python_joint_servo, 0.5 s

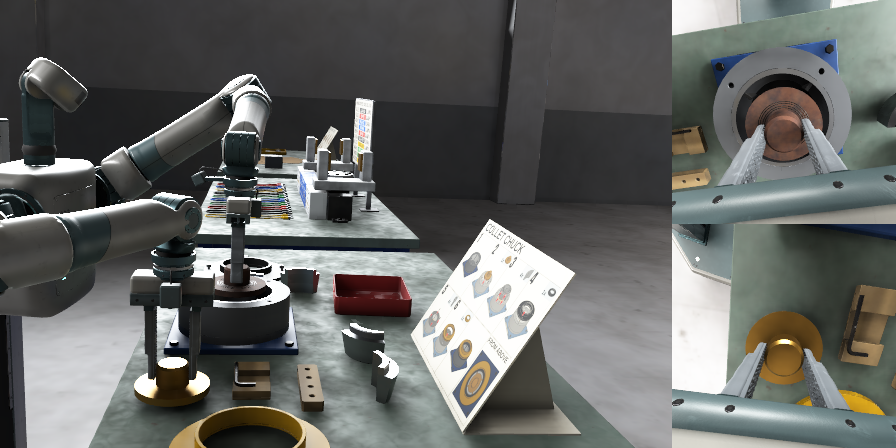R joints 108 66 -99 132 -79 91 -35, 439 -330 49, -1 0 -100, 98 18 -1, 54. L joints 127 14 -109 111 122 -72 95, 475 -4 130, -1 1 -100, -17 99 1, 54. Torso joints 543. Base. Camera 756 -1365 520, -6 98 -20, 100 7 5
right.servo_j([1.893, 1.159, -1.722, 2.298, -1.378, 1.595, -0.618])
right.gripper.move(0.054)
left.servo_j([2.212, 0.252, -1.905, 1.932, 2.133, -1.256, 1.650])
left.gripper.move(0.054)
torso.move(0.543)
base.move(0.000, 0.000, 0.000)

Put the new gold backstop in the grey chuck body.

right.servo_j([2.049, 0.978, -1.623, 2.219, -1.152, 1.680, -0.492])
right.gripper.move(0.044)
left.servo_j([2.193, 0.397, -1.915, 1.745, 2.121, -1.418, 1.378])
left.gripper.move(0.044)
torso.move(0.545)
